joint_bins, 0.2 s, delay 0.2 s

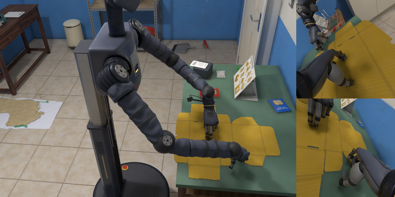R joints 43 27 -52 52 84 -50 -61, 612 -190 839, 0 1 -100, 49 87 1, 27, tips 16 18 106, 16 76 108, 6 44 74, -10 40 66, -21 39 59. L joints 39 24 -67 78 71 -49 -44, 480 22 837, 0 -1 -100, -16 99 -1, 75, tips 15 -1 124, 24 -92 125, 6 -91 125, -10 -40 66, -22 -39 60. Torso joints 840. Base. Camera 385 -1195 1987, -14 79 -60, 99 13 -6

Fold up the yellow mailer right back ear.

128 129 128 130 128 128 129 73 128 128 128 128 128 128 128 128 128 128 128 128 128 128 128 128 128 128 129 127 128 129 202 128 128 128 128 128 128 128 127 128 128 128 128 128 128 128 128 128 128 128
